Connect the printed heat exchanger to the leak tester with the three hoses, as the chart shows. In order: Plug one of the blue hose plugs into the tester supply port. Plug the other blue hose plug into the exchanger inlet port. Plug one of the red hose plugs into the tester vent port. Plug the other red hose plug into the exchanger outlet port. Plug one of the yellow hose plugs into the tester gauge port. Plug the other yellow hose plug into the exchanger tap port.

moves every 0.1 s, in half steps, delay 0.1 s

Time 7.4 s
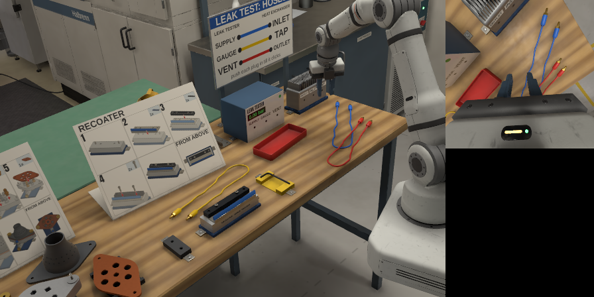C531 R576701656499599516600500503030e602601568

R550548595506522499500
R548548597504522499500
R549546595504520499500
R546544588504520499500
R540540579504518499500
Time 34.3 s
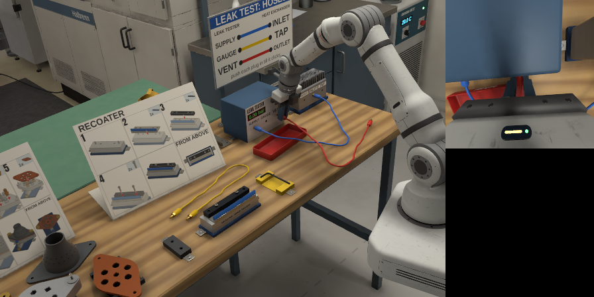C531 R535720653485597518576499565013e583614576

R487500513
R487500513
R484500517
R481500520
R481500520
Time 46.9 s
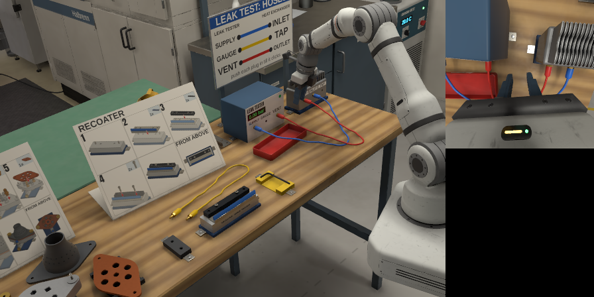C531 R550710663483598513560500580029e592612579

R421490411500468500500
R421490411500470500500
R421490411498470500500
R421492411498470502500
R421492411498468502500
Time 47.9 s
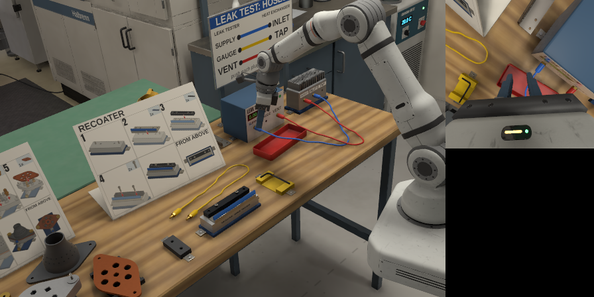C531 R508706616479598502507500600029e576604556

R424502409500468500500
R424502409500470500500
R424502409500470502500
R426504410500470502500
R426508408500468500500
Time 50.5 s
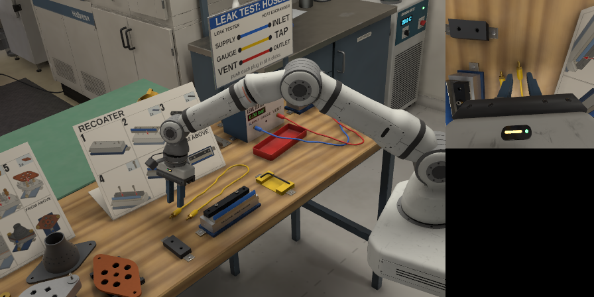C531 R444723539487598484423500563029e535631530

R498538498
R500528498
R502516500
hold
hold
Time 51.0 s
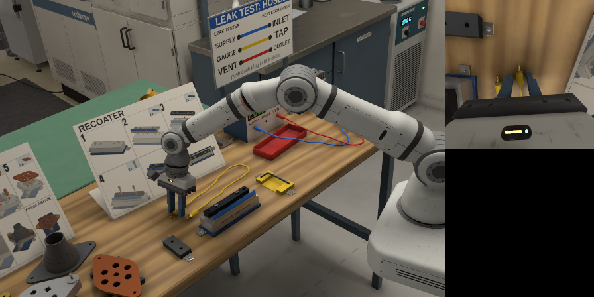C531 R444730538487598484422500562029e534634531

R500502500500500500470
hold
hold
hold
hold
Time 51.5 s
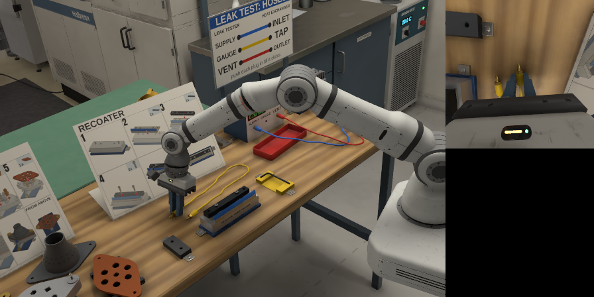C531 R443730538487598484422500562014e534634531

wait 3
R502488500
R502470502500504500500
R503438507502512500500
R506414511500522500500
R516400520500532500500
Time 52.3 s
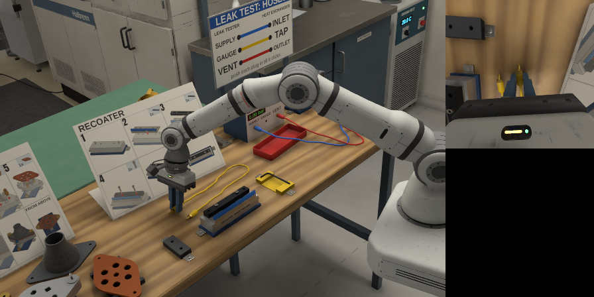C531 R444722539486598485425499566013e537628530

R528400531500536500500
R545412547500536500500
R560428560500536500500
R572444571500534500500
R580454575500534500500
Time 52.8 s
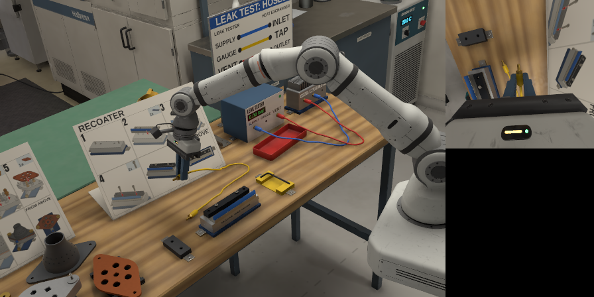C531 R454701550481598490449499586013e552612533

R581460577500534500500
R581462577500534500500
R579464579500532498500
R581466579500532498500
R580474581500532500500
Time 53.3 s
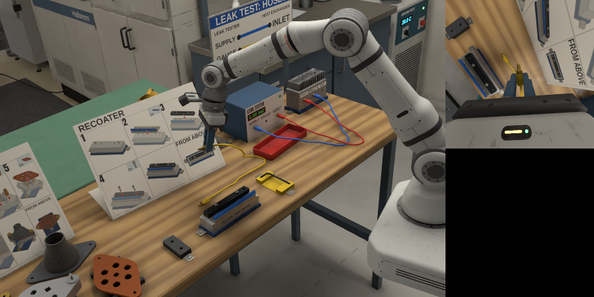C531 R475691569478597495476499597013e568601537

R582480582500534500500
R582486584500534500500
R581492586500536498500
R581500586500536498500
R579508587500536500500
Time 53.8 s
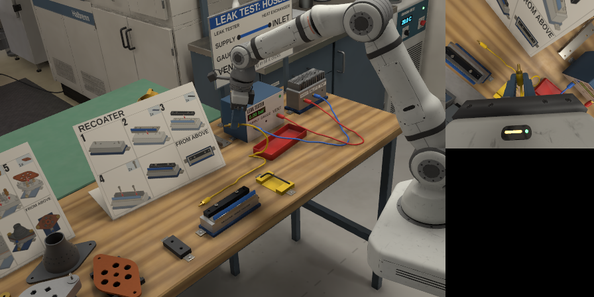C531 R495687590478597501506500600013e580595541

R579516587502536500500
R579522587500534500500
R577526587500534500500
R575530586500534500500
R573534586502532498500
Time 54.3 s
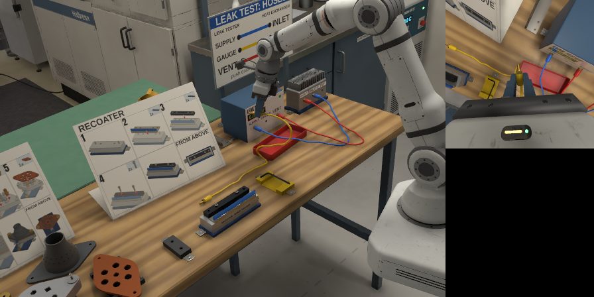C531 R513691610478597507533501594013e586595547

R569538585502530498500
R558548582502532500500
R544558577500536500500
R521564564500534500500
R501566549502528500500
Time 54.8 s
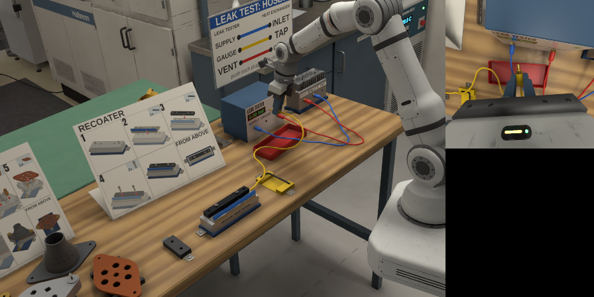C531 R529702631481597513559500581013e587600558

R489562532502522500500
R483554523502518500500
R485544513502514500500
R488532508500510500500
R493516505
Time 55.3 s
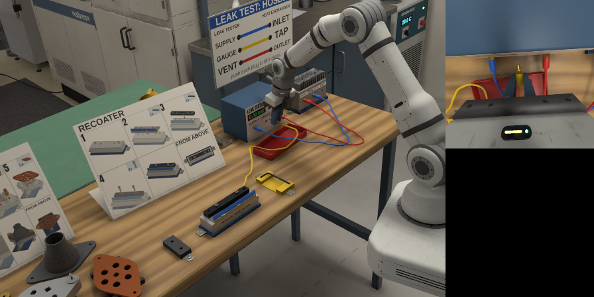C531 R527718640484597517574500567013e580609568

R497506503500502500500
R500502500
R500500498
hold
hold
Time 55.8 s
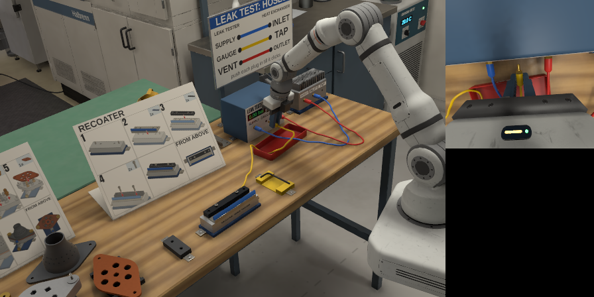C531 R526719640485597518575500566013e580609568

hold
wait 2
R497500503
R494500507
R493500511498500498500
R494500511
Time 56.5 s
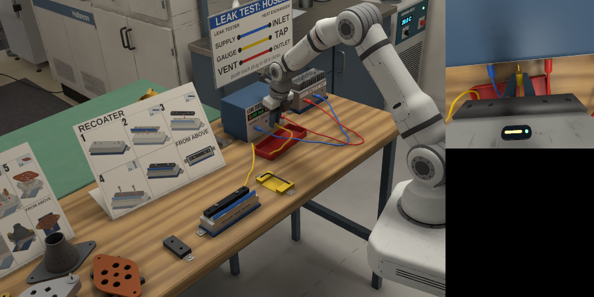C531 R526719641485597517575500566013e579610569

R492498510500500500500
R492500508
R492500508
R492500508
R490498510
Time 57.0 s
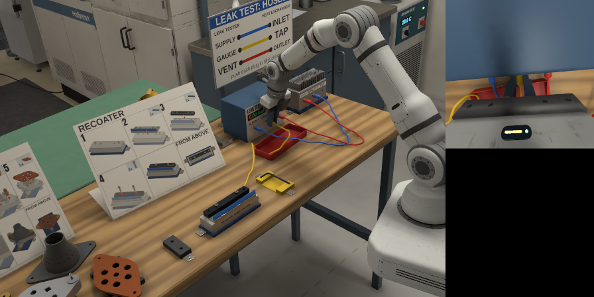C531 R524719643486598517575500566013e578612571

R487498513
R487498513
R489498514
R486500515
R484500519
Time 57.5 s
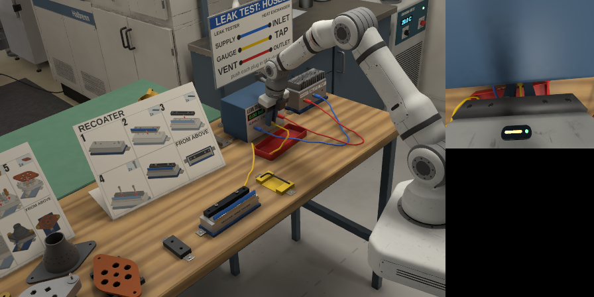C531 R523719644486598516575500566013e577614572

R482498518
hold
R486500515
R494500507
R497500503
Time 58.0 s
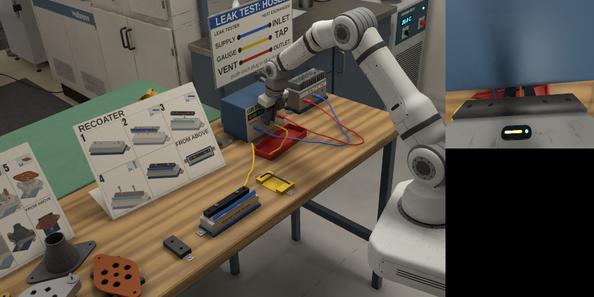C531 R522719645485597517575500566013e577614572

R500500500
R503500497
hold
hold
R500500498500500500516
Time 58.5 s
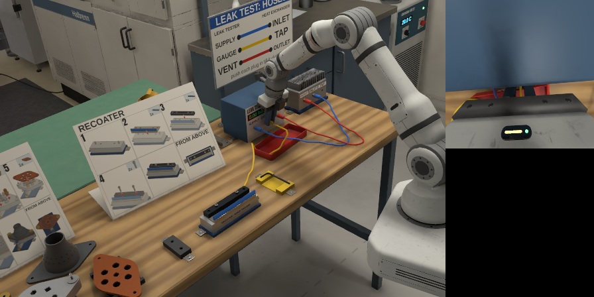C531 R522719645485597517575500566013e577613571

R498500500
hold
hold
hold
hold
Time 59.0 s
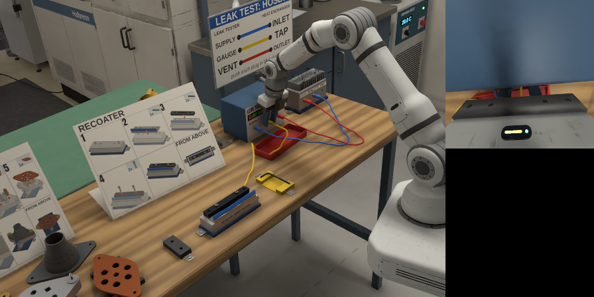C531 R522719645485597517575500566029e577613571

R502488498500500500492
R503474495500496500500
R502452482498482498500
R498440465497466497500
R485442439497452495500
R472454414495446495500
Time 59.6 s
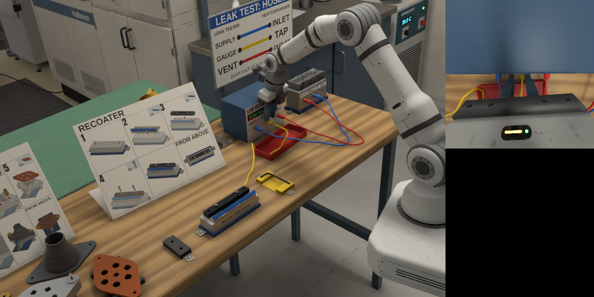C531 R522710640483598514564500577021e580607565

R459468397495442493500
R454478392495440493500
R455484390497438493500
R457488390497440493500
R457492388498440491500
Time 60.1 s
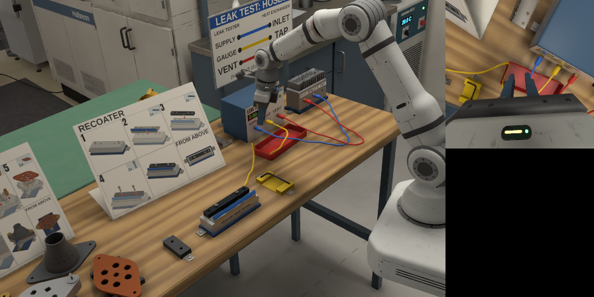C531 R513703617485599504522500597021e578602556

R459500390500440492500
R461506391500438492500
R463510391499440494500
R461514391501440494500
R462520393501440494500
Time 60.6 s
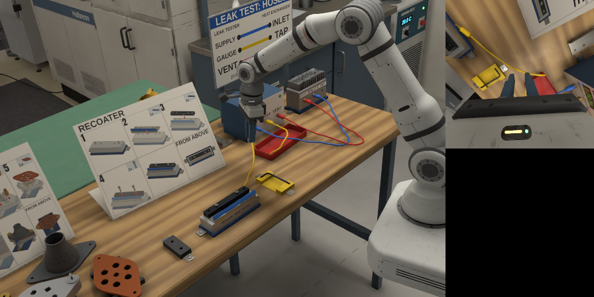C531 R501704586492600497465500594021e572600543

R465530398504438493500
R469542409504440493500
R473556426503444495500
R482562445503450497500
R489552465502464498500
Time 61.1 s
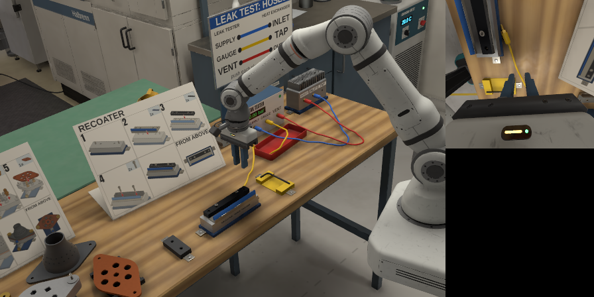C531 R494712565499600498426500567021e565602536

R494534480502478500500
R497516493502490500500
hold
hold
hold
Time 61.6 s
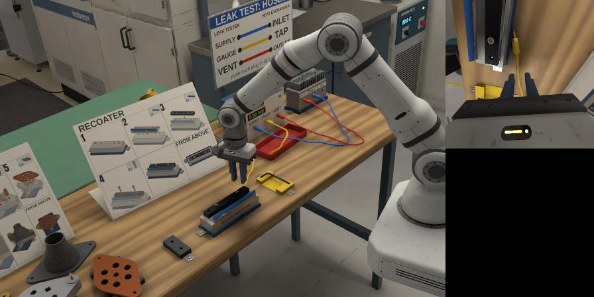C531 R492721560500600500415500552021e560605535

hold
R502512498498502500500
R505524497498506500500
R505538495500506502500
R505540497500506502500
R503536497
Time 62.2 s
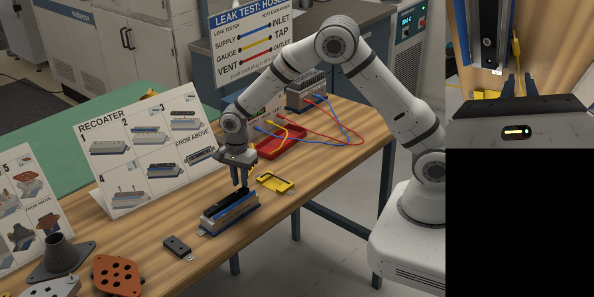C531 R493727559500600499416500555021e558607536

R502528500
R500516500
hold
hold
R500502500500500500478
hold
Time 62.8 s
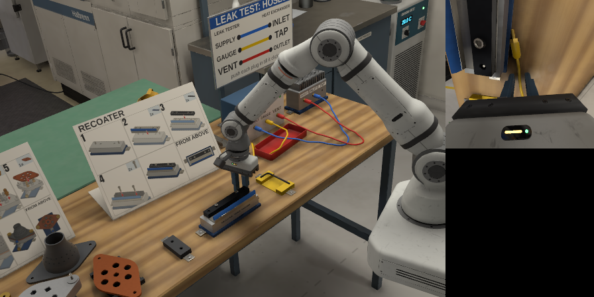C531 R493731560500600499417500556021e556609536

hold
hold
R502502498
hold
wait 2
R497496505500506500500
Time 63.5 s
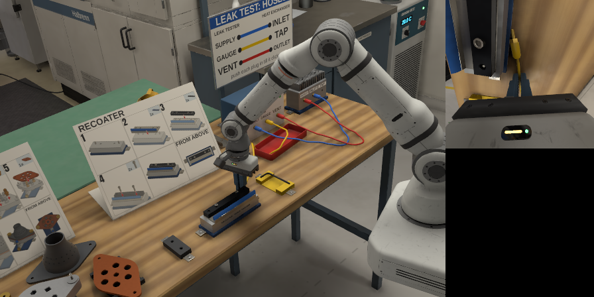C531 R493731560499600500417500556004e556609536

R490492516500512498500
R478492534500520500500
R469496546500524500500
R472504541500522500500
R480508526500516500525
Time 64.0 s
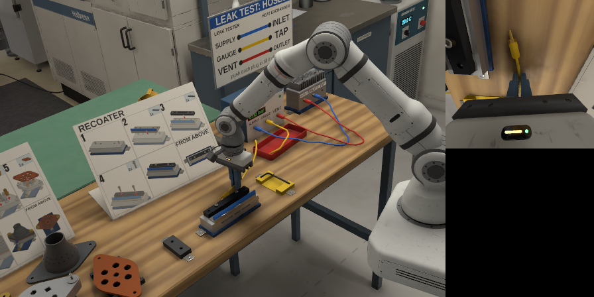C531 R488730567500600499427501568004e554613540

R492506510
hold
R500502502
hold
hold
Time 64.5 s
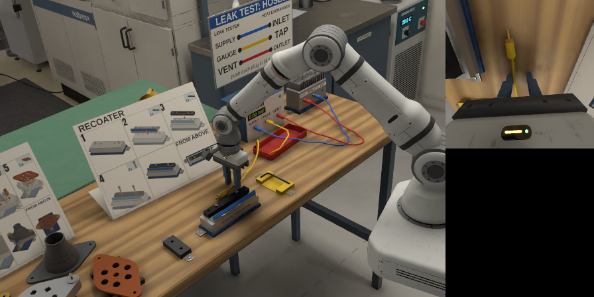C531 R487731569500600499429500571029e553614541

R500500500
R498492500498498502500
R493482494495496505500
R484468482490494510500
R474462468487490513500
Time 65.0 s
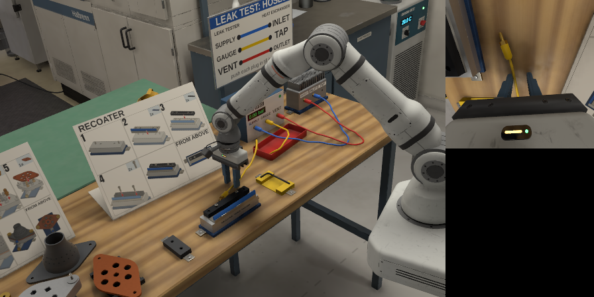C531 R486728568498600497428501569029e553613541

R464468457484488515500
R459482452484490515500
R467492462487492512500
R479496475490494506500
R490498488
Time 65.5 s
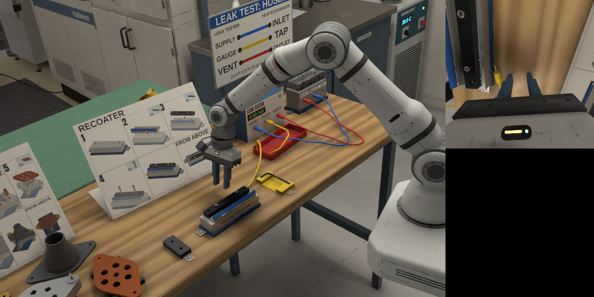C531 R478723558487598485422500563029e554611539

hold
hold
hold
hold
R500500500
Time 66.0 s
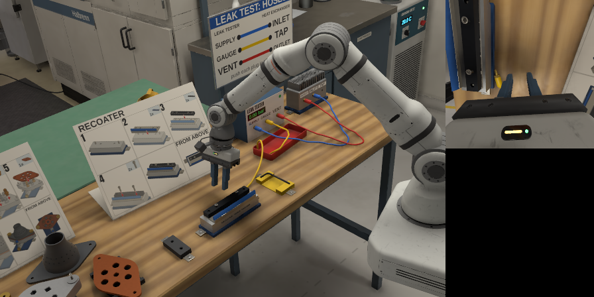C531 R477723557487598483422500562029e554612539

hold
hold
R508500500500494500496
R520498500500488500500
R536498502500478502500
R549498503500470502500
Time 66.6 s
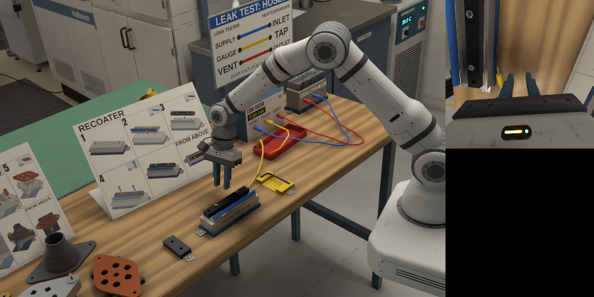C531 R479723558488598483419500558025e555611539

R557498502500464500500
R557498502500464500500
R549504503500468500500
R538512502502476500500
R522524501500486498500
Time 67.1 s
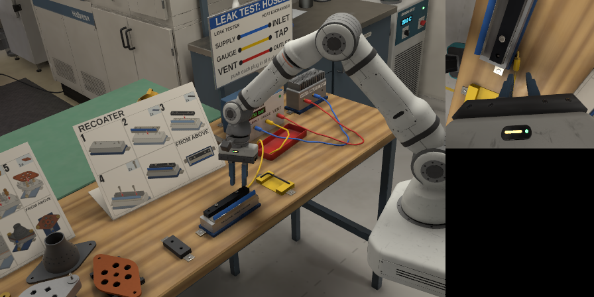C531 R492723558492598480405499532025e560607540

R510530500500494500500
R502532500
R500526502
R495514505500502500500
R490504510500504500500
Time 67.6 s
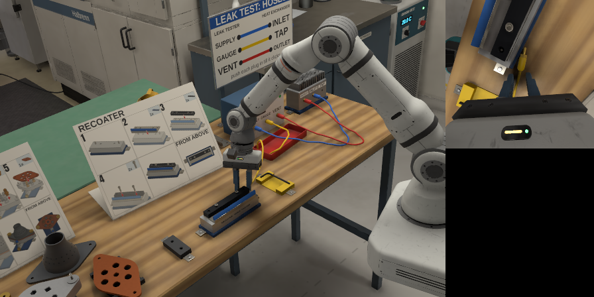C531 R494730558493598480404499528025e558609542

R485500513500504500500
R482500516500506500500
R480500518500506500500
R481500520500506500500
R484500517500504500500
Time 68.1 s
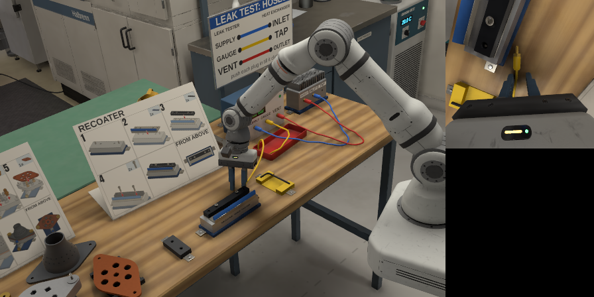C531 R490730562493598480405500532025e556611543

R487500513502504500500
R492500508
hold
R498500502
hold
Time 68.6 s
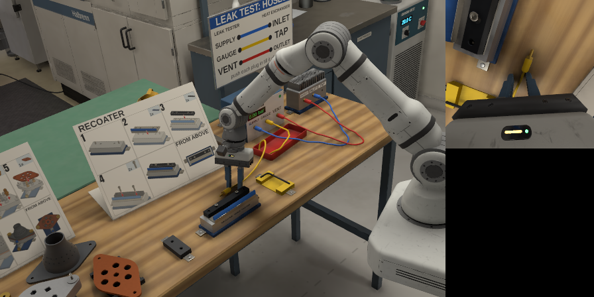C531 R488730564492598481406500535025e555613545

hold
R500500500
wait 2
R498500498500506500504
R497500497500514500500
R495500493500524500500
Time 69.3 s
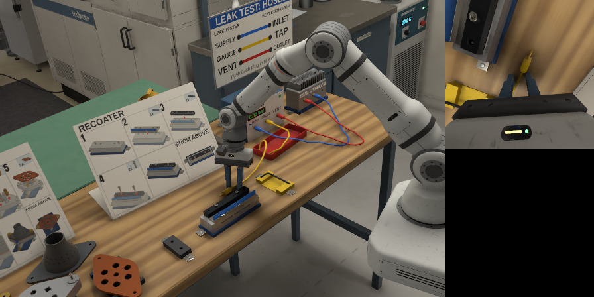C531 R487730564492598481407500536025e555613545

R494500490500530500500
R490500488498536500500
R488500487498538500500
R483500484500536500500
R480500481500532500500
